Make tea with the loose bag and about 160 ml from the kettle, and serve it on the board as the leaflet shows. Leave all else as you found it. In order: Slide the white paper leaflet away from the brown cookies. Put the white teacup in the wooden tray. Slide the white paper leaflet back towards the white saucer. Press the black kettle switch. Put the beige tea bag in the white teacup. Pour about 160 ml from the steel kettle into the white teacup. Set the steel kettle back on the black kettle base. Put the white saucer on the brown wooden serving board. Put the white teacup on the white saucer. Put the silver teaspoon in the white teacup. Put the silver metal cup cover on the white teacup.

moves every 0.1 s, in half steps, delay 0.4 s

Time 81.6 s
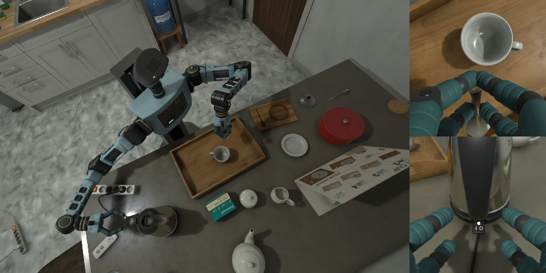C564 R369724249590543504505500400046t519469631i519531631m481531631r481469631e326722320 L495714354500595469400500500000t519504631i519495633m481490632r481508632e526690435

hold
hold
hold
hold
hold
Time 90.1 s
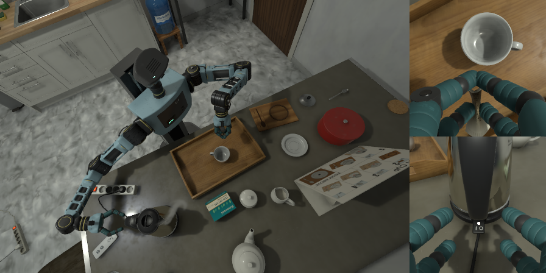C564 R369724249590543504505500400046t519469631i519531631m481531631r481469631e326722320 L495714354500595469400500500000t519504631i519495633m481490632r481508632e526690435

hold
hold
hold
hold
hold
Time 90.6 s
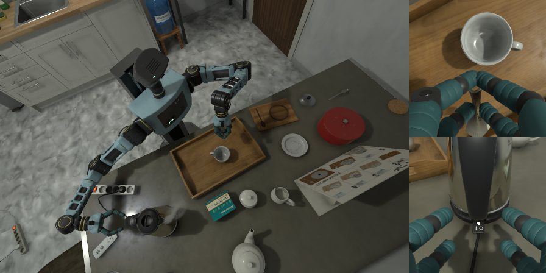C564 R369724249590543504505500400046t519469631i519531631m481531631r481469631e326722320 L495714354500595469400500500000t519504631i519495633m481490632r481508632e526690435

hold
hold
hold
hold
L499502498
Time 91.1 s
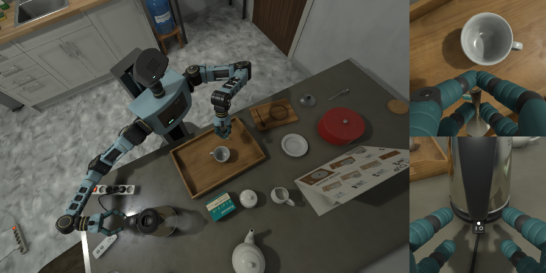C564 R369724249590543504505500400046t519469631i519531631m481531631r481469631e326722320 L495714354500595469400500500000t519504631i519495633m481490632r481508632e526690435

L498504492
L496510481
L494514471
L491520459501500502500
L491522450
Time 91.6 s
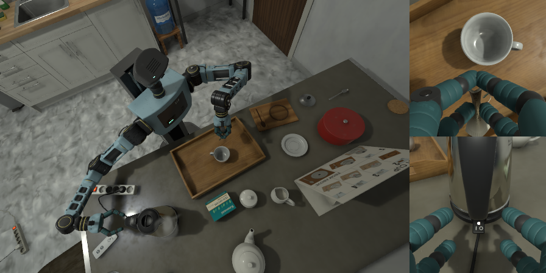C564 R369724249590543504505500400046t519469631i519531631m481531631r481469631e326722320 L495714354500595469400500500000t519504631i519495633m481490632r481508632e526690435

L488524444e489500451
L488526442
L489528446
L489530451
L491534459
